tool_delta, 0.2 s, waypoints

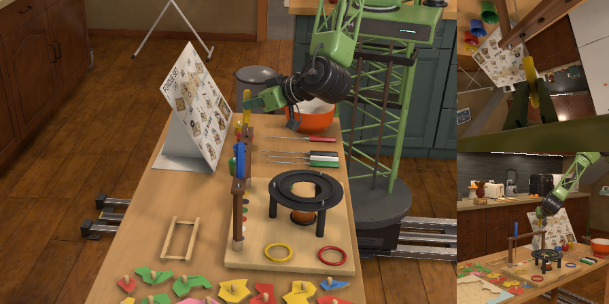R 46 597 1320, -71 48 52, -59 0 -81, 17. Base. Camera 885, 0 49 87, 100 0 0

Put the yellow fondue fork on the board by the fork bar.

R524499513500500500483 B500500500
